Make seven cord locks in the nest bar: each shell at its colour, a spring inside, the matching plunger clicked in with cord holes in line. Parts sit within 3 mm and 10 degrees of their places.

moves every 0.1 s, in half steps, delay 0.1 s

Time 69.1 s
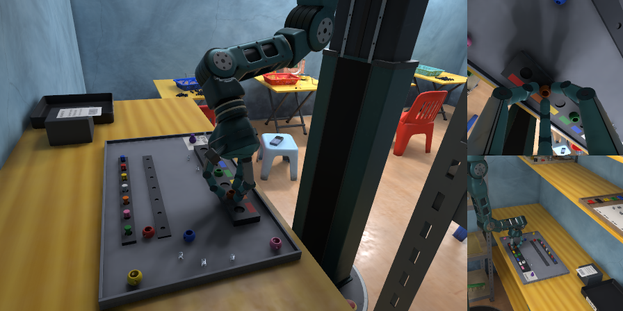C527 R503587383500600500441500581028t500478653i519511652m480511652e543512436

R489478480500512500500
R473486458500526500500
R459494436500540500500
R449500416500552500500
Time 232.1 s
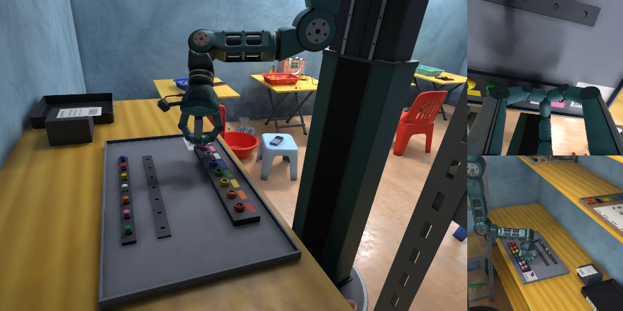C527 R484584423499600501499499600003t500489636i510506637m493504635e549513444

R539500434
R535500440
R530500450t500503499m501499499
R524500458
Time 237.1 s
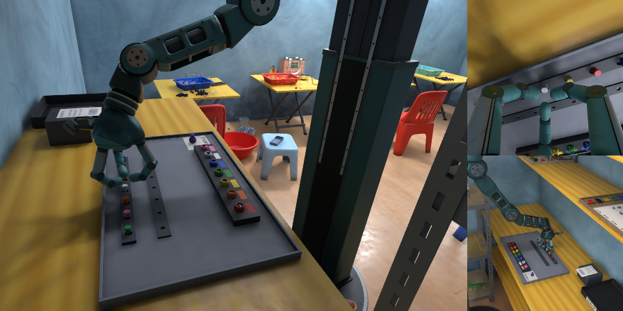C527 R447588387500600501551499586019t500482636i515509636m485509636e509499425

hold
hold
hold
hold
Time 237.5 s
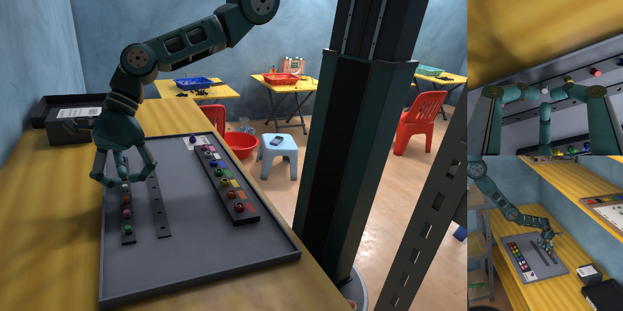C527 R447588387500600501551500586019t500482636i515509636m485509636e509499425

hold
R500500500500504500500t500501499i499499499m501499499
R498502501500506500500
R496510499500504500500t500501500m501500500
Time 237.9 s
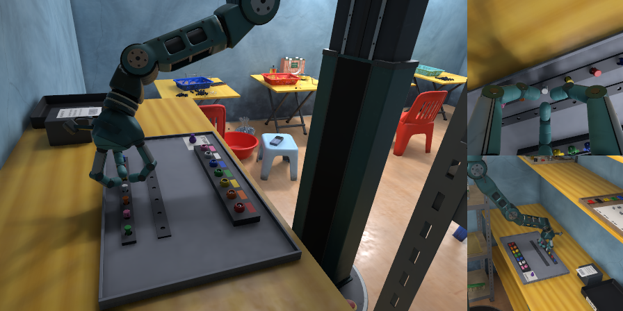C527 R446588387500600501553500585018t500483636i515509636m485508636e509499425

R496514499500504500500t500501500
R498512501
R500510500
R500504500
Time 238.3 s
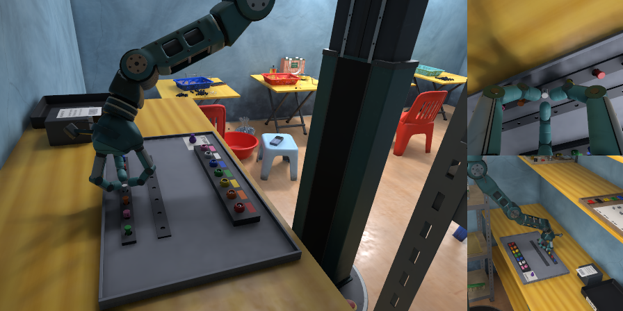C527 R446591387500600501555500584017t500483636i514508636m486508636e506497424

hold
Rt500501501i499499501m501499501
R500500500t500504501i497498501m504498501
Ri496498501
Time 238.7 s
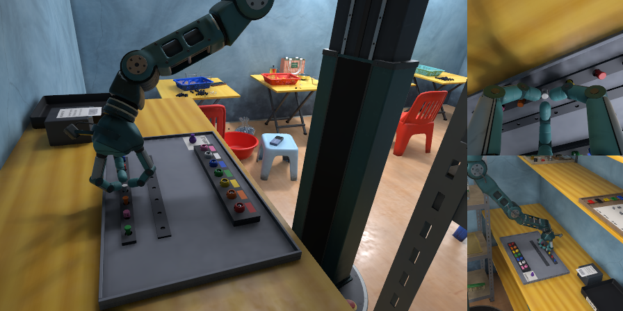C527 R446591387500600501555500584014t500485637i514508636m487508637e506497424

Rt500505500i496498500m505497500
Rt500505500i495497500m505497500
Rt500505500i495497500m505497500
Rt500500499i499499499m501499499
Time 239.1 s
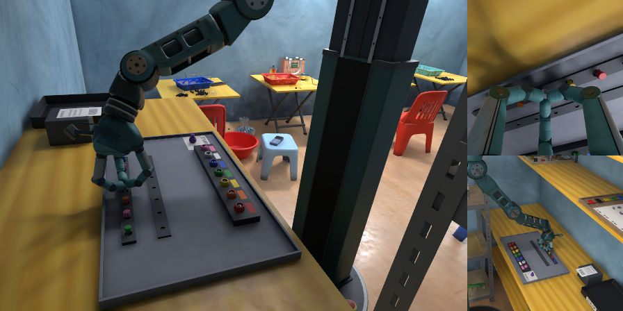C527 R446591387500600501555500584005t500489638i510506638m490506638e506497424

Rt500500498i499499498m502499497
hold
Rt500501499
hold
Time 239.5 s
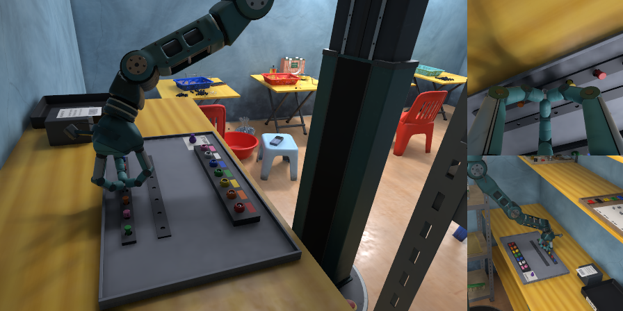C527 R446591387500600501555500584006t500488637i510506637m491505637e506497424

hold
R500498500t500504497i495497495m505497496
R500494500t500509494i489494491m511494491
R500484500t500513490i483490485m516490485
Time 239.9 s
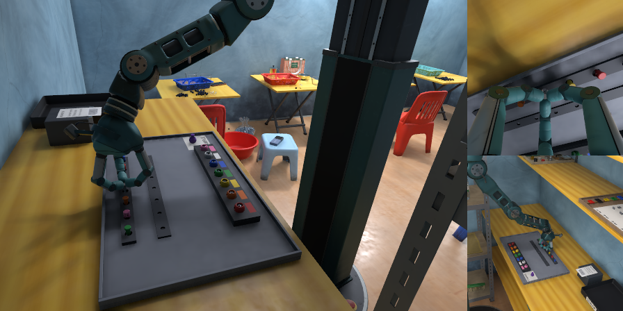C527 R446591387500600501555500584006t500488636i510506637m491505636e507497424

R503474503t500514490m517490485
R514468510500498500500
R525468519i483490484
R543474534500496500500t500515488i482489482m518489483
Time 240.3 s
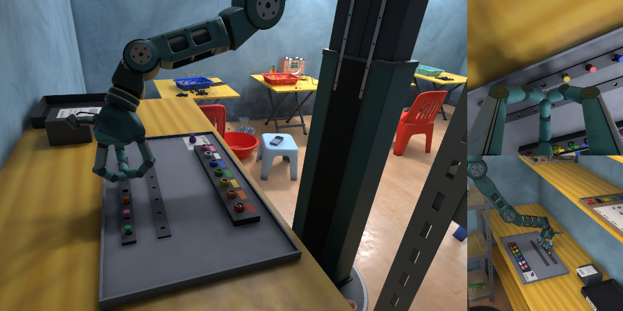C527 R449584389500600500554500584006t500489637i510506637m491505637e515503428

R559484550500494500500t500516487i480488480m520488481
R574492562500494500500t500518485i478487477m522487478
R582498569499494498500t500519484i477486476m523486477
R587500572499492498500
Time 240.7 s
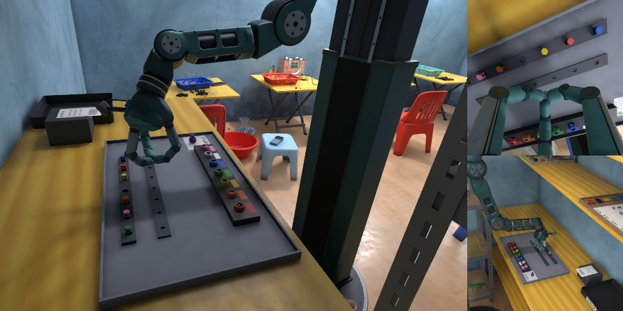C527 R464582401500600500550500587006t500489637i510506637m491505637e534511438

R587502572500492500500
R584502567500492500500
R575502561502494499500
R558500548502496499500
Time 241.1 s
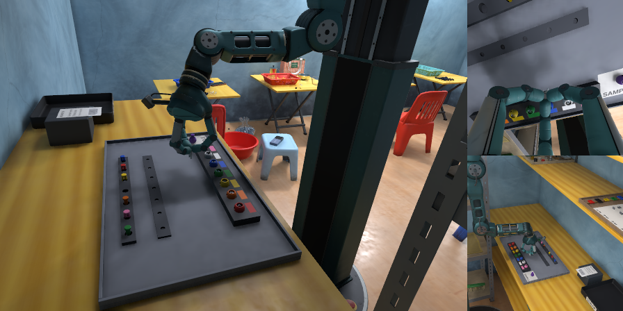C527 R482582416499600500545501589006t500489637i510506637m491505637e554513444

R541500535501496497500
R523502520t500517485i478487478m521487479
R510502509t500514488i482489483m517490484
Ri483489484m517490485
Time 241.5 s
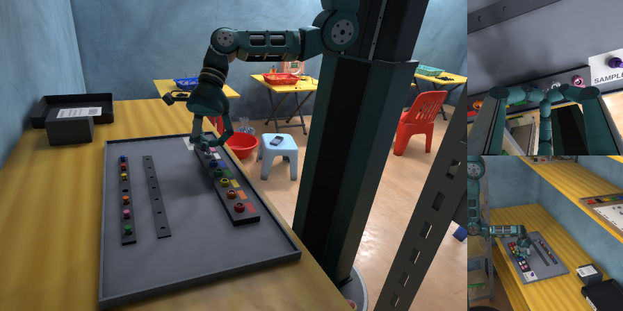C527 R488582421500600500544500590006t500489637i510506637m491505637e560513445

hold
hold
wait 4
R501500504498502501500
R501502510499504503500
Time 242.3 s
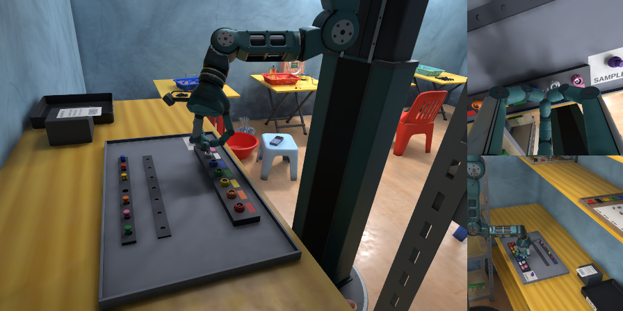C527 R488582421500600500544500590006t500489637i510506637m491505637e560513445

R499504517499508503500
R499504522496510501500
R500506519496510501500
R500508513
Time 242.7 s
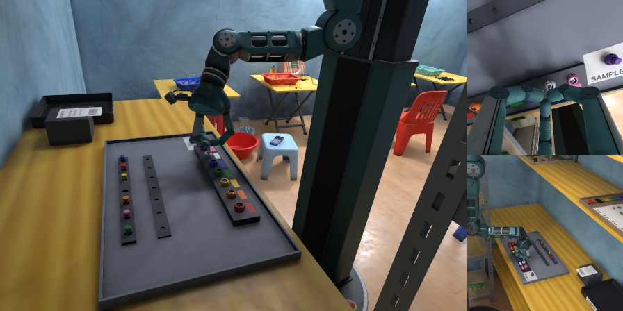C527 R488583425499600498549502587006t500489637i510506637m491505637e562513444

R500506506500504500500
R499506503
R500508500
R500508500
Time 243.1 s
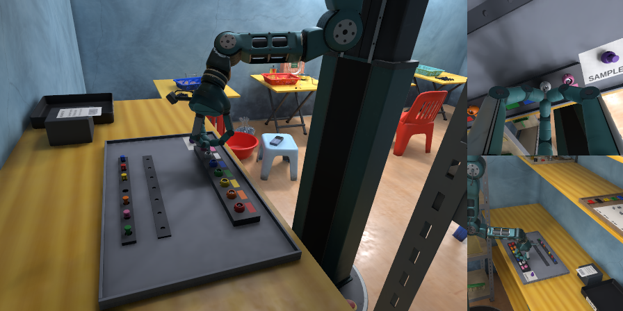C527 R488585426499600498551503586006t500489637i510506637m491505637e562513444

R500506500
R500508500
R500508500
R500506500
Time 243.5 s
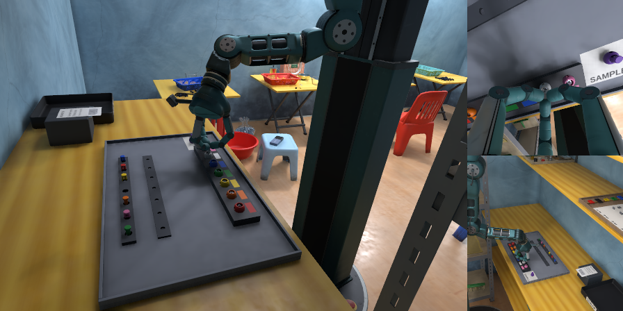C527 R488586426499600498551503586006t500489637i510506637m491505637e561513444

hold
hold
hold
hold
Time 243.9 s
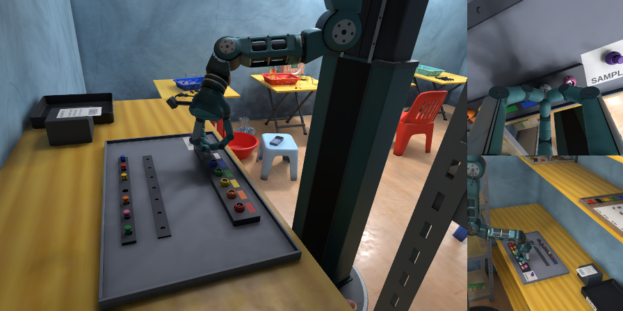C527 R488587426499600498551503586006t500489637i510506637m491505637e561513444

hold
R500502500
hold
R500506500i483489483m516490486
R503508501
R503510501
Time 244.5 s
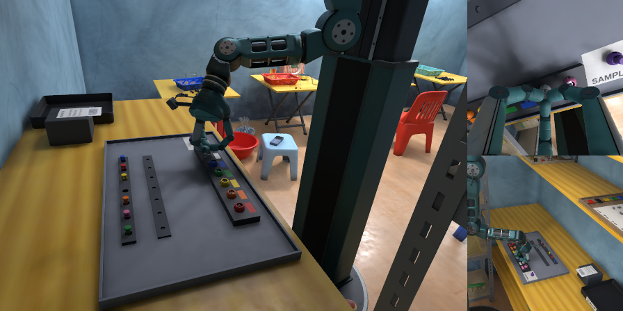C527 R488587426498600498551503586006t500489637i510506637m491505637e561513444

R504516501t500516487i481488481m518488484
R504520501t500517485i479487478m520487481
R507522502t500519483i477486475m522486478
R507522502t500518484i477487476m523487476
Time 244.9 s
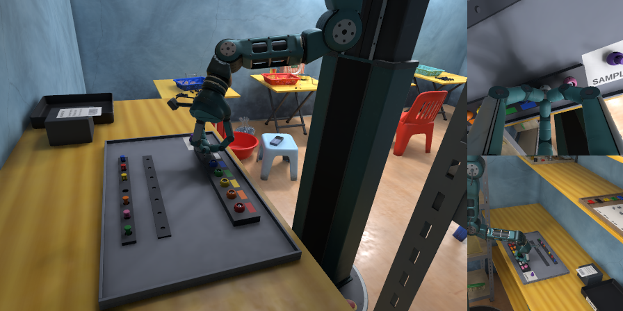C527 R488588426497600497551504586006t500489636i510506636m491505636e561513444

R507524502i477487477
Rt500518485
hold
R506516500
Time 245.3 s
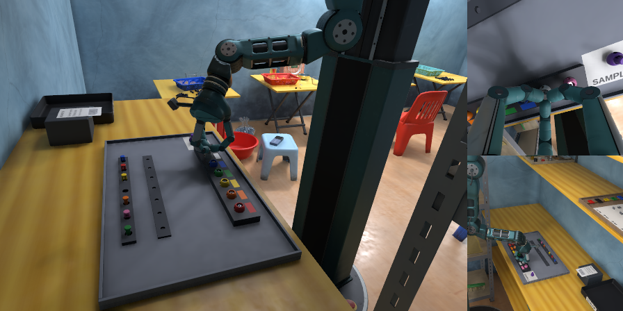C527 R488588426497600497551504586006t500488636i510506636m490505636e561513444

R504510501
R502504499
R500500500
R500498500
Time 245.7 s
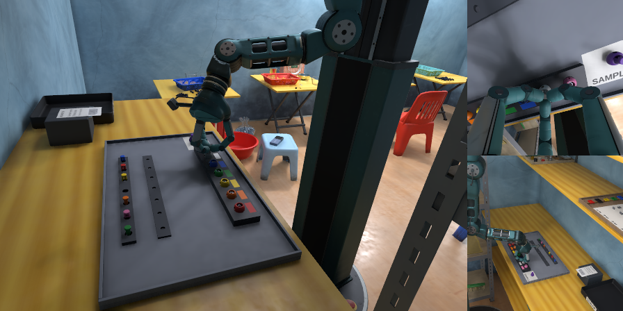C527 R488588426498600498551503586006t500489636i510506636m491505636e561513444

R500498500
R500498500t500516488i480489482m520488482
Rt500514490i483490485m518490485
hold
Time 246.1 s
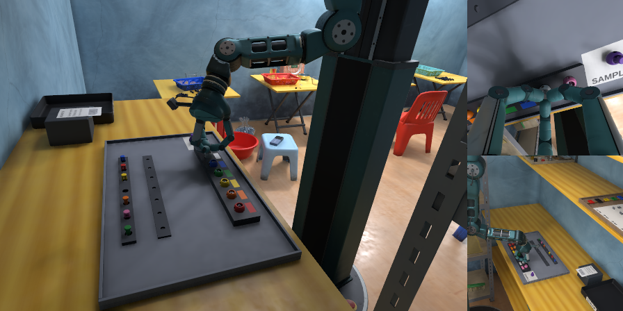C527 R488587426499600498551503586006t500489637i510506637m491505637e561513444

Ri482490484m518490484
Rt500513490i484491485m517490485
R500500500500502500500t500511491i485492487m515491487
R500500500500506500500t500510492i487492489m513492489
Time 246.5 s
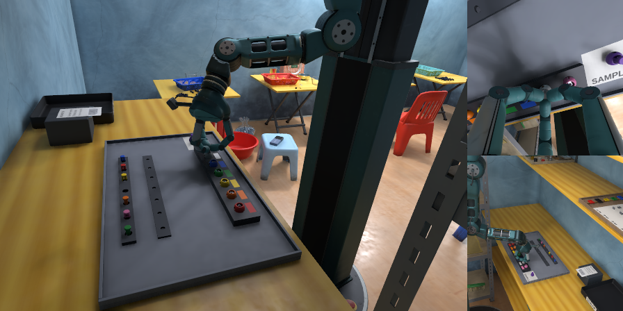C527 R488587426499600498552503586006t500489637i510506637m491505637e561513444

R500500500500508500500i488493490m512493490
R502500499500508500500t500507495i491495493m509495493
R502500499500506500500t500502499i497498498m503498498
Rt500499500i501500500m499500500
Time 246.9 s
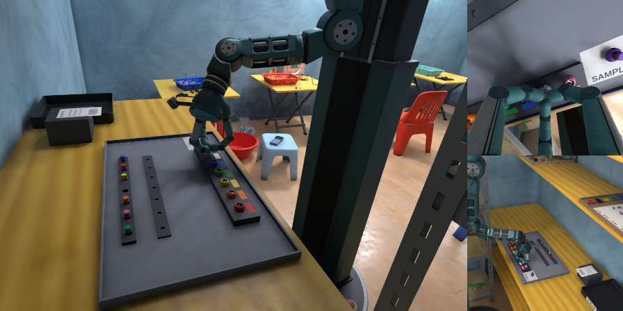C527 R488587426498600498556503583006t500489637i510506637m491505637e562513444

Rt500498500i501501500m499501500
Rt500497500i502501500m498501500
Rt500496500i504502500m496502500
Ri503501500
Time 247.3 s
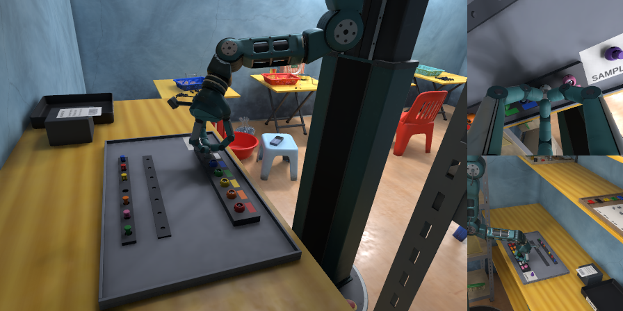C527 R488587426498600498557503582010t500486637i512507637m489506637e562513444

hold
Rt500499500i502501500m498501500
R498496501t500498500i502501500m497502500
R495490497m498501500
R483486493500506500500
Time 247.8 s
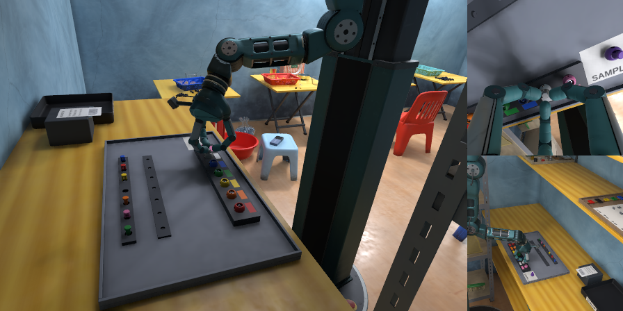C527 R488587426499600498557503582017t500483637i515508637m486508637e562513444

R466486486500512500500
R435492477502520499500
R409498469502528499500
R392500462502534499500
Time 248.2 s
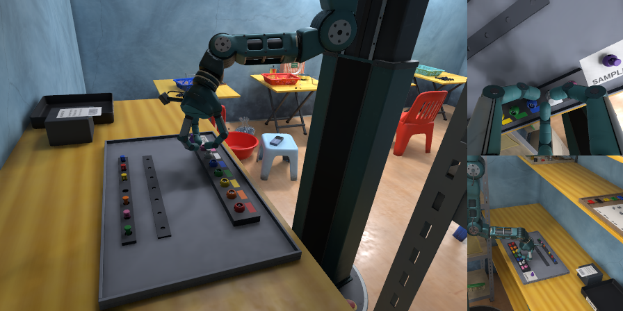C527 R478585422499600499565502576018t500482637i515509637m485509637e551513444

R386500456500538500500
R386500456500538500500
R389500459502536499500
R403508463502532499500
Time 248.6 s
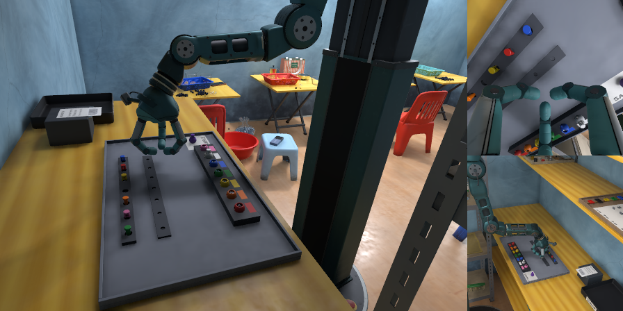C527 R453585413500600500584500555018t500482637i515509637m485509637e527509437

R425516470500526500500
R454516482498516501500
R478510492500508500500
R496506499
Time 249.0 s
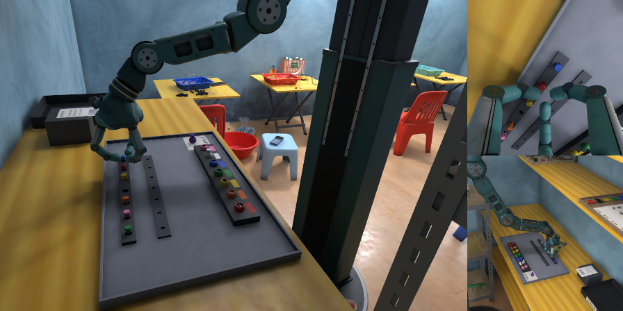C527 R439588408501600500591500541018t500482637i515509637m485509637e512503432

hold
hold
hold
hold
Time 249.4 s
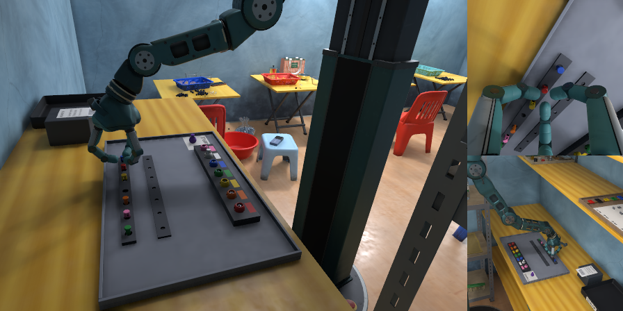C527 R439588408500600500592500540018t500482637i515509637m485509637e512502432

hold
hold
R500500500t500502499i498499499m502499499
R498502501
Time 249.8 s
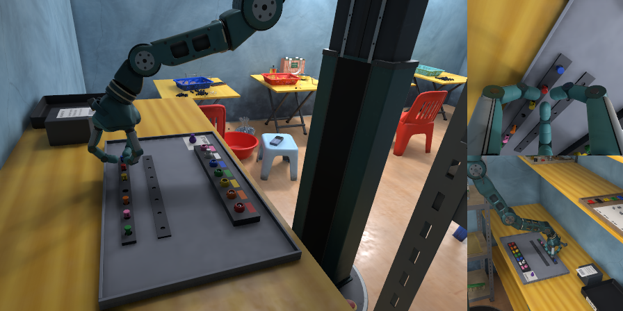C527 R439588408500600500592499540018t500482637i515509637m485509637e512502432

R496510501
R496514501t500501500
R498514501
R500510500
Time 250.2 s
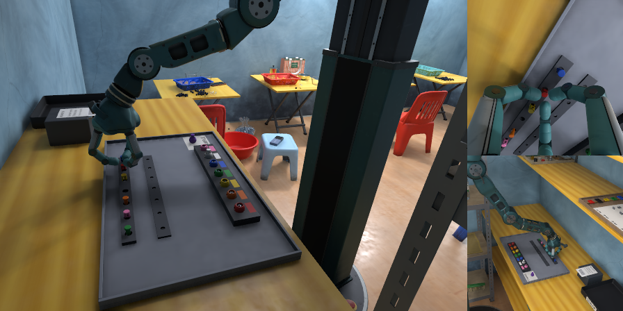C527 R438591408500600500592499540014t500484636i513508636m487508636e510501431

hold
hold
Rt500502500i498499500m502499500
Rt500505500i496498500m504498500
hold
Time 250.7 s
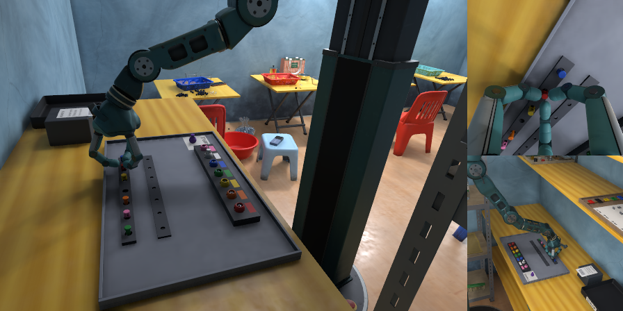C527 R438591408500600500592499540013t500485636i513507636m487507636e509501431

Rt500505500i496498500m504498500
Rt500504500i496498500m504498500
Rt500500499i499500500m501500500
Ri499499499
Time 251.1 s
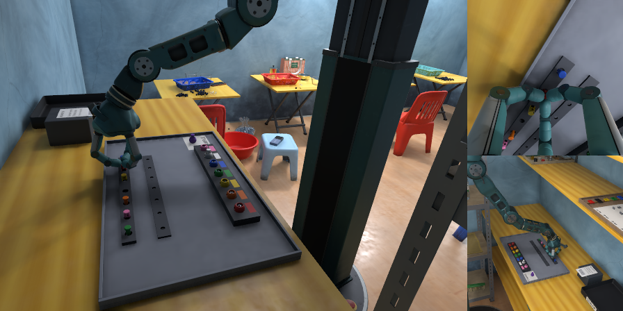C527 R438591408500600500592500540005t500490637i510506637m490506637e509501431

Rt500500498
hold
Rt500501500m501499499
hold
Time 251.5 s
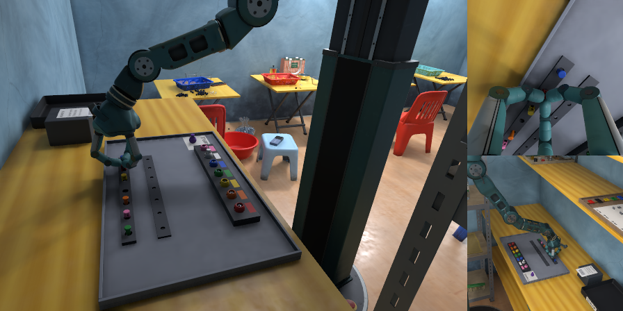C527 R438591408500600500592499540005t500489636i509505636m491505636e509501431

hold
hold
hold
R499500498
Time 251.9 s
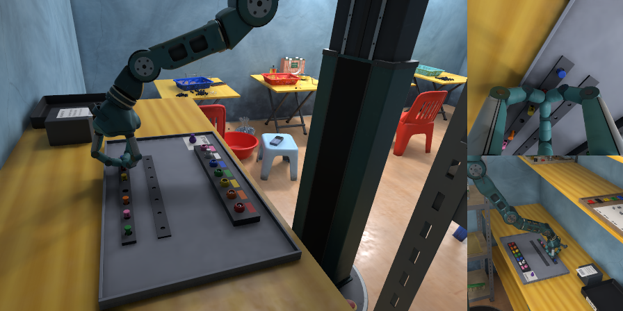C527 R438591408500600500592499540003t500490635i509505636m492505635e509501431

hold
hold
hold
hold
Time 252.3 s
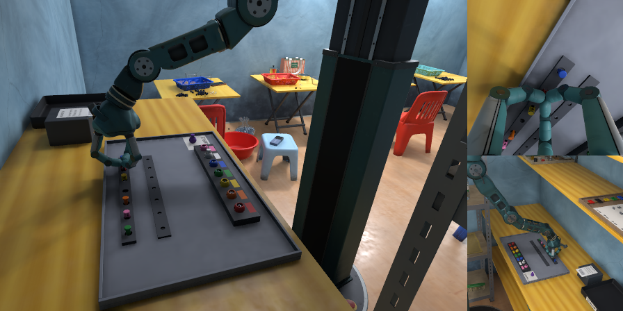C527 R438591408500600500592499540003t500490635i509505636m492505635e509501431

hold
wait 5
Rt500497501i502501501m498501501
Rt500495501i504502501m495503501
Rt500494501i505503501
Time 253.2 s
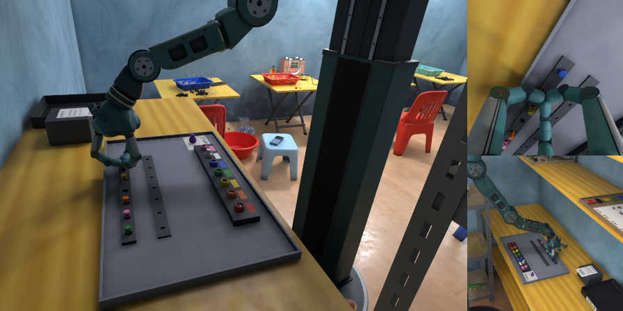C527 R438591408500600500592499540006t500489636i510506636m490506636e509501431

Rt500495501
Ri502501500
Rt500499500
hold
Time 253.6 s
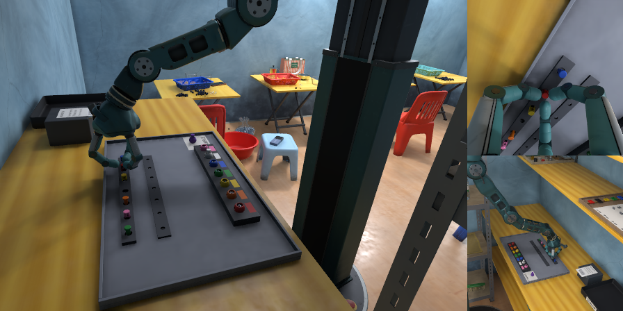C527 R438591408500600500592499540015t500484637i514508637m487508637e509501431

hold
hold
hold
hold
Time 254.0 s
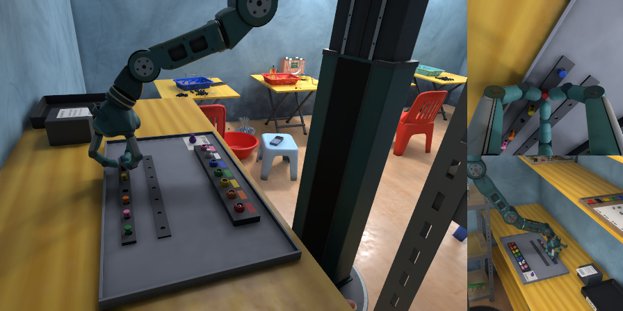C527 R438591408500600500592499540015t500484636i514508637m487508637e509501431

hold
hold
hold
hold
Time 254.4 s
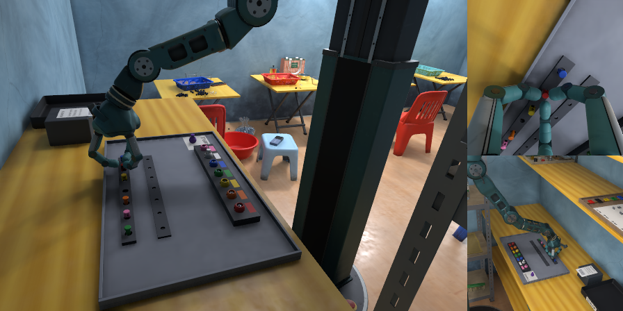C527 R438591408500600500592499540015t500484636i514508637m487508637e509501431

hold
hold
hold
hold
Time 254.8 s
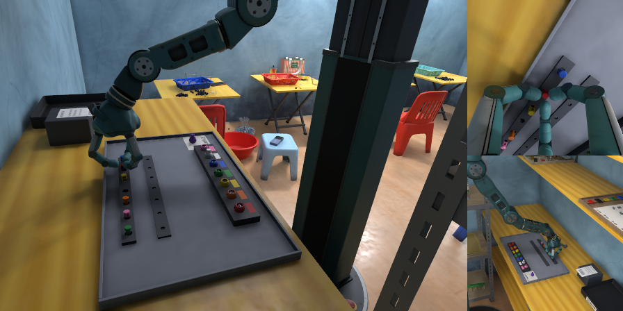C527 R438591408500600500592499540015t500484636i514508637m487508637e509501431

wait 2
R498500501
hold
R498502501
hold
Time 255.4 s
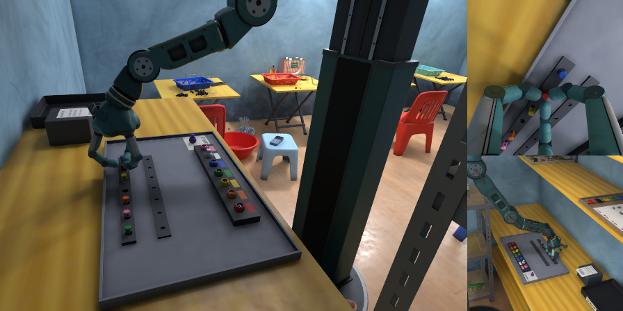C527 R438591408500600500592499540015t500484636i514508637m487508637e509500431

R500500500t500505500i495497500m504497500
hold
Rt500505500
Rt500505500i495497500m505497500
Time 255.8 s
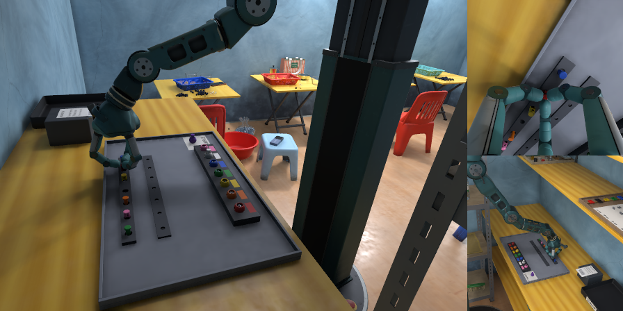C527 R438592408500600500592499540006t500488637i510506637m490506637e509500431

Rt500500499i499499499m501500499
Rt500500499i498499498m502499498
hold
Rt500501499
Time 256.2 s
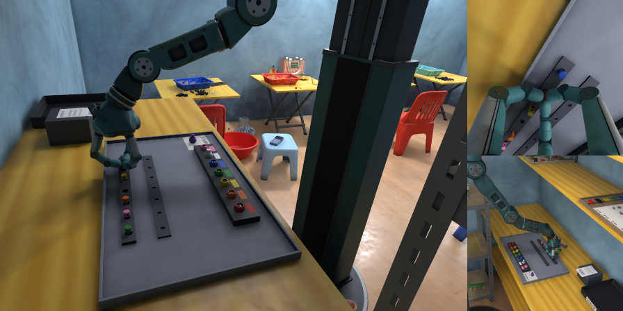C527 R438592408500600500592499540006t500488637i509505637m490506637e509500431

hold
hold
R500498500t500505497i493496495m507496495
R500494500t500511492i485492488m515491488
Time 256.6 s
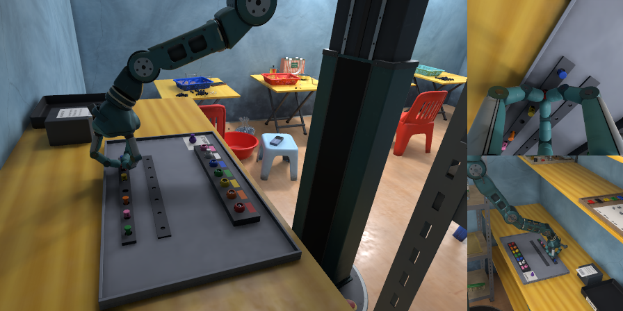C527 R438591408500600500592499540006t500488637i509505637m490506637e509500431

R500484500t500517486i478487478m522487478
R504476499498498501500t500518484i477487476m523487476
R513470494498492501500
R526468489500484500500
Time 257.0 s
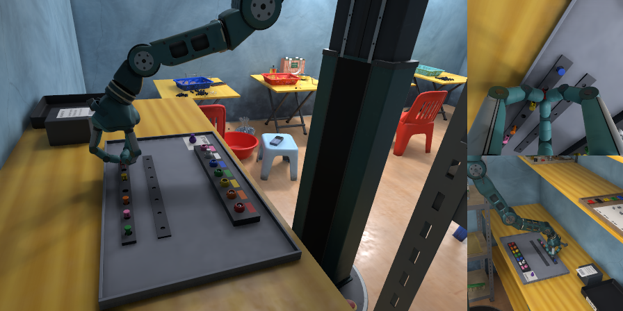C527 R439587408500600500591500542006t500488637i509505637m490506637e513503433

R544472479500472500500
R562480471500460500500
R580490461500446500500
R590498455500438500500
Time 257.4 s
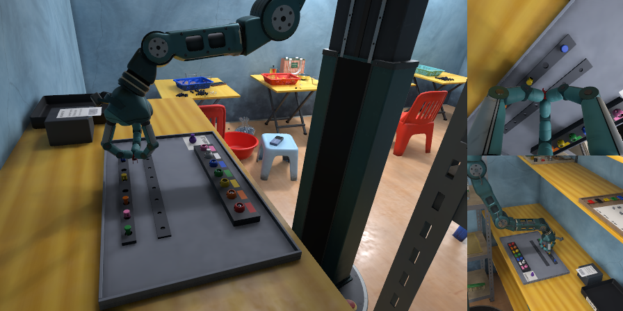C527 R452582402499600500574500567006t500488637i509505637m490506637e526509435

R598500452499434498500
R600500452499434498500
R600500452499434498500
R600502452499432498500
